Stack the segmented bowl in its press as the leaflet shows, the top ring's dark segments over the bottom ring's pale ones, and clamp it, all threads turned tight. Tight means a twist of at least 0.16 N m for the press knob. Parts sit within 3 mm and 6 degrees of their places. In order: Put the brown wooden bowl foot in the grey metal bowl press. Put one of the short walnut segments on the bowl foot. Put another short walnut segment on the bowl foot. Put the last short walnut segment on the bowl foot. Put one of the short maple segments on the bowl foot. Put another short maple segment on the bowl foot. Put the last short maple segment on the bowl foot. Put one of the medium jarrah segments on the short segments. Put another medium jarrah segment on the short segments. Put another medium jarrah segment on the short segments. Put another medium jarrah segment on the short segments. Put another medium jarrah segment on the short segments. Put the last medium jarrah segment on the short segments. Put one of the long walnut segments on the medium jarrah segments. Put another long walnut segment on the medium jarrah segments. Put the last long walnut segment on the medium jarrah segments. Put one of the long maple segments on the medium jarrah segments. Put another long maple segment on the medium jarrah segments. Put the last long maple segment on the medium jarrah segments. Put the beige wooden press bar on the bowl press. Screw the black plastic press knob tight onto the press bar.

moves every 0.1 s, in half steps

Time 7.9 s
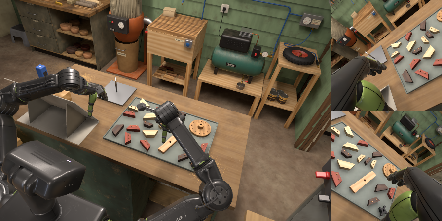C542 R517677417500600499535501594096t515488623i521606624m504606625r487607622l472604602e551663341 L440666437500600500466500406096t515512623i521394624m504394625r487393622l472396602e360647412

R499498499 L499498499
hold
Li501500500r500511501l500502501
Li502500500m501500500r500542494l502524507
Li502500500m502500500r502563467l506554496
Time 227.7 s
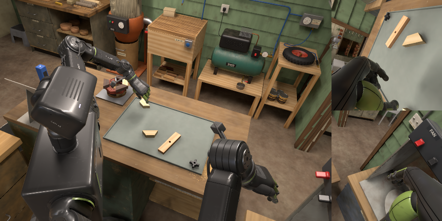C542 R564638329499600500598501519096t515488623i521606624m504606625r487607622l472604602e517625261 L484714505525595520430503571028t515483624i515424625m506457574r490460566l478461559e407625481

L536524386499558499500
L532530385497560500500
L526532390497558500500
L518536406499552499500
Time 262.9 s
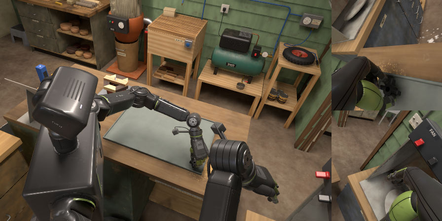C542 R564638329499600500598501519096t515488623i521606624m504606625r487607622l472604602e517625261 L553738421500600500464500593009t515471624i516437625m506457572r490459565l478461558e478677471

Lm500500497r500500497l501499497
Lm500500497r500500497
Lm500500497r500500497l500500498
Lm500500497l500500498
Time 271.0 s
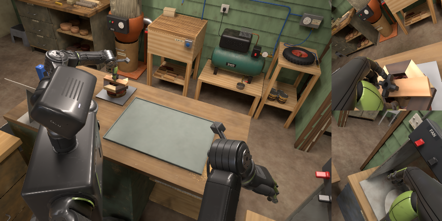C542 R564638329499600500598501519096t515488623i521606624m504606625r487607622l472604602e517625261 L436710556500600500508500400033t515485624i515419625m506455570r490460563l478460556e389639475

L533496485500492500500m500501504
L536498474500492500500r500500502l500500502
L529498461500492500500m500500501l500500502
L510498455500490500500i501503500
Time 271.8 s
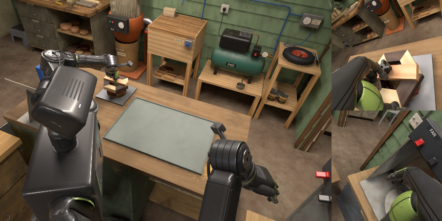C542 R564638329499600500598501519096t515488623i521606624m504606625r487607622l472604602e517625261 L437710544500600500521500402031t515486624i516423625m506456574r490460566l479461559e386638473

L460498513500490500500i499502500
L469498529500490500500
L482498539500490500500i499498501
L502498542500490500500i499496501
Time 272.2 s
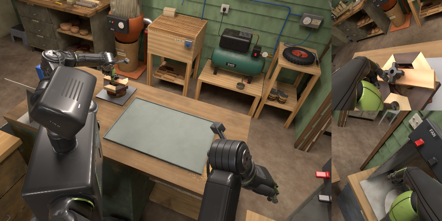C542 R564638329499600500598501519096t515488623i521606624m504606625r487607622l472604602e517625261 L432710550500600500527500404029t515486624i515426625m506456574r490460566l479460559e386638473

L520500539500490500500i499495500
L535498528500492500500i499495500
L543496514500492500500i500495500
L547496497501490501500
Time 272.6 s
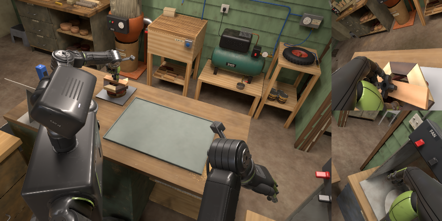C542 R564638330499600500598501519096t515488623i521606624m504606625r487607622l472604602e517625261 L439710556500600499535499406033t515485624i514419625m506456574r490460566l479460559e394641479

L544498480501492501500
L531498465500492500500
L517496457501492499500i501503500
L497496456500492500500
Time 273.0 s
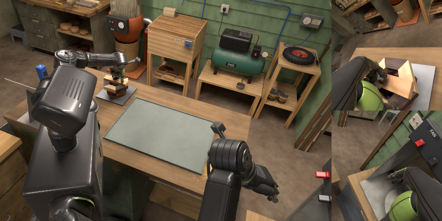C542 R564638330499600500598501519096t515488623i521606624m504606625r487607622l472604602e517625261 L445710551500600500541500409034t515485624i514416625m506456574r490460566l479460559e396641480

L480498458500490500500i501506500
L465498472500490500500i501506500
L458498487500490500500i500506500e475502485
L457498507499490499500e487502493
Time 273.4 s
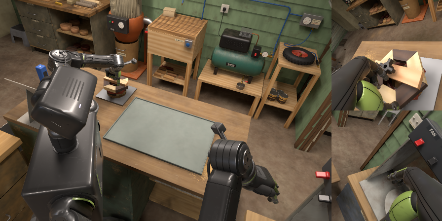C542 R564638329499600500598501519096t515488623i521606624m504606625r487607622l472604602e517625261 L438710545500600500547500412030t515486624i516424625m506456574r490460566l479460559e392639477

L464500523499490499500i499500500e500500500
L476498536499490501500i499498500e514506509
L493498542499492501500i499496500
L513498543500492500500i499495500
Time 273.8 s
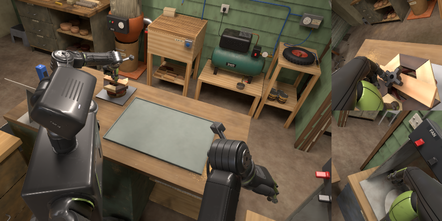C542 R564638329499600500598501519096t515488623i521606624m504606625r487607622l472604602e517625261 L434710553500600499554499416030t515485624i515424625m506456574r490460566l479460559e394641479

L527498535501490499500i499495500
L540498520503490500500i500495500
L545498504501492501500
L544498486500492500500
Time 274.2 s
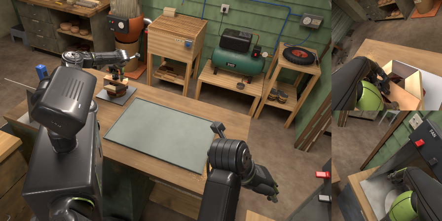C542 R564638330499600500598501519096t515488623i521606624m504606625r487607622l472604602e517625261 L441711557500600500559500419033t515485624i514418625m506456574r490460566l479460559e403644483

L536496471500492500500i501501501
L521496461500492500500i501503501
L507498455500492500500i501505500
L487498457500490500500i501507500
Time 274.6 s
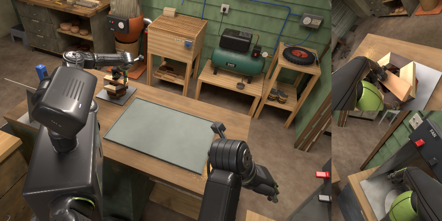C542 R564638330499600500598501519096t515488623i521606624m504606625r487607622l472604602e517625261 L447711551500600500564500423034t515486624i515416626m506456574r490460566l479460559e404644484

L468498467500490500500i500507500
L459496483500490500500
L455498499500490500500
L458498517500490500500
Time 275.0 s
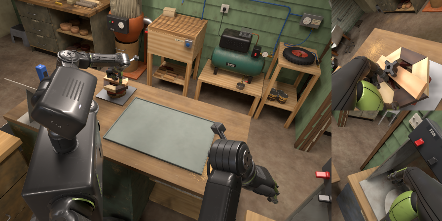C542 R564638329499600500598501519096t515488623i521606624m504606625r487607622l472604602e517625261 L438711547500600500570500428030t515486624i516425626m506456574r490460566l479460559e399642481

L469498532500490500500
L489500541500492500500i499496499
L504500543500492500500
L522498537500490500500i499495499
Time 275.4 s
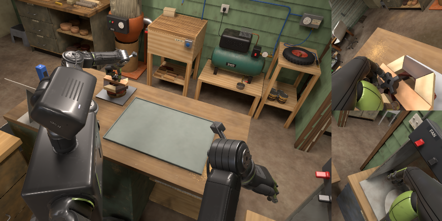C542 R564638329499600500598501519096t515488623i521606624m504606625r487607622l472604602e517625261 L436711555500600500574500433030t515485624i515424625m506456574r490460566l479460559e403644484

L535496528500490500500i500496500
L544496511501492499500
L545496496501492499500i501499501
L537498478500492500500i501501501
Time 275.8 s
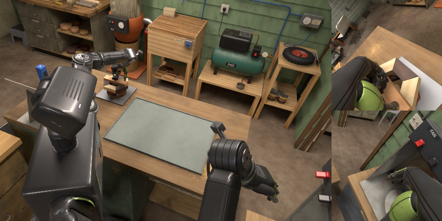C542 R564638330499600500598501519096t515488623i521606624m504606625r487607622l472604602e517625261 L445711558500600499579500439034t515485624i514416625m506456574r490460566l479460559e413647487

L528498465500492500500i501503500
L511498456500492500500i501506500
L494498456500490500500i501507500
L474496464500490500500i500506500
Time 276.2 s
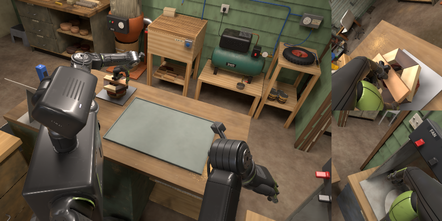C542 R564638329499600500598501519096t515488623i521606624m504606625r487607622l472604602e517625261 L447711550500600500583500444032t515486624i516421625m506456574r490460566l479460559e411647487

L461496476500490500500i500504500
L455498493500490500500i499501500
L457498510500490500500
L465498527500490500500i499497500
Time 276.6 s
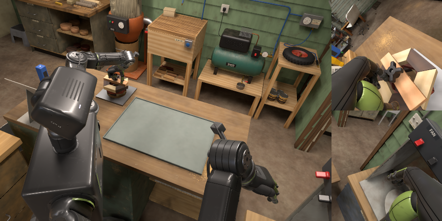C542 R564638329499600500598501519096t515488623i521606624m504606625r487607622l472604602e517625261 L439711550500600500587500450029t515485624i515426625m506456574r490460566l479460559e407645485

L478500538500490500500i499496500
L496500542500492500500i499495500
L510498540500492500500i500495500
L511496523i500496500
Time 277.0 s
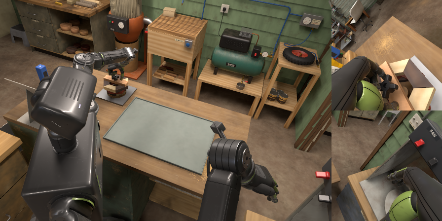C542 R564638330499600500598501519096t515488623i521606624m504606625r487607622l472604602e517625261 L438711559500600499590500456032t515485624i514420625m506456574r490460566l479460559e414648487

L505496506
hold
hold
L486496494501496499500t500494500i501500500
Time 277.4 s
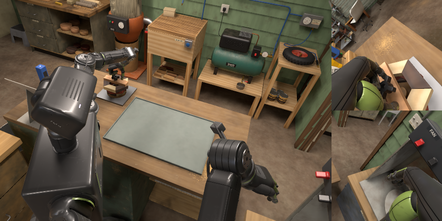C542 R564638329499600500598501519096t515488623i521606624m504606625r487607622l472604602e517625261 L439711559500600500590500457032t515485624i514419625m506456574r490460566l479460559e415648488

L476496492501494499500t500488500
L480496494500496500500t500488500
L490498495t500497500i500501500
L497498497t500499499i501509499m500500499
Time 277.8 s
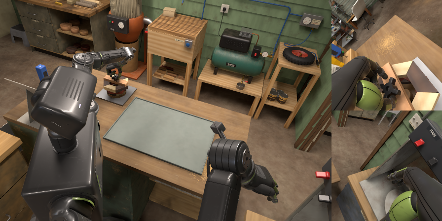C542 R564638329499600500598501519096t515488623i521606624m504606625r487607622l472604602e517625261 L435711559500600500591500459022t515475624i515420625m506456574r490460566l479460559e413647487

Lt500498500i500505500m500500501
Lt500498500i500505500m500500501
Li500503501
Lt500498500i500504500
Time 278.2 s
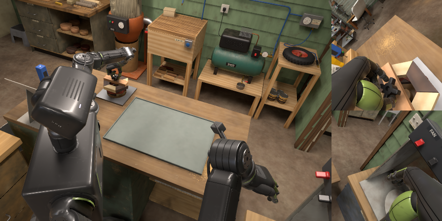C542 R564638329499600500598501519096t515488623i521606624m504606625r487607622l472604602e517625261 L436711559500600500591500459016t515473624i515427625m506456575r490460566l479460559e413647487

Li500504500
Lt500497500i500505500
hold
Lt500497500i500505500
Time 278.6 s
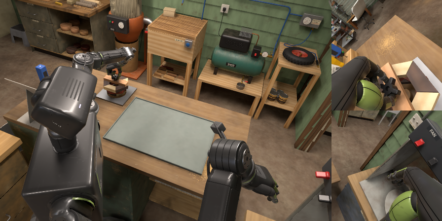C542 R564638329499600500598501519096t515488623i521606624m504606625r487607622l472604602e517625261 L436711559500600500591500459012t515471624i516432625m506456575r490460566l479460559e413647487

Lt500502500i500505500
Li500505500
Lt500497499i500504499
Lt500488497i501511496m500500497r500499498l500500499
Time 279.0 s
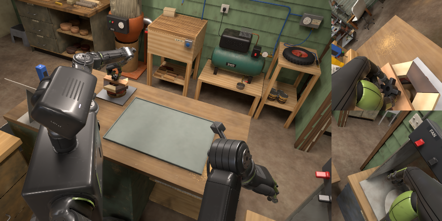C542 R564638329499600500598501519096t515488623i521606624m504606625r487607622l472604602e517625261 L435711559500600500591500459011t515472624i515435626m506456575r490460566l479460559e413647487

Lt501480494i502518493r500500497l500500497
Lt502479493i503519493m500500497l501500497
Lt502480494m500500497r500500497
Lm500500497r500500497l501499498
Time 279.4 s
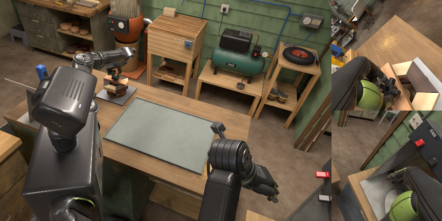C542 R564638329499600500598501519096t515488623i521606624m504606625r487607622l472604602e517625261 L436711559500600500591500459008t515469624i515436625m506456570r491460562l479460556e413647487

Lm500500497l500500498
Lm500500497r500500497l500500498
L497496497500502500500
L499496496500514500500m500500497r499499497l500499498
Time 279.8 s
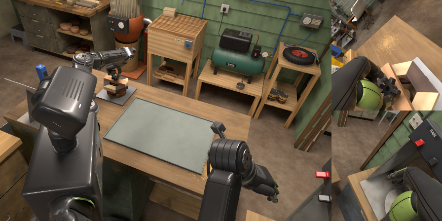C542 R564638329499600500598501519096t515488623i521606624m504606625r487607622l472604602e517625261 L436711559500600500591500458008t515469624i516436625m506456567r491460559l479460553e413647487

L499496496501530501500
L497496497500536500500m500500497l500499498e465494489
L497496497501536499500m500499498r500499499
L497496497501538499500
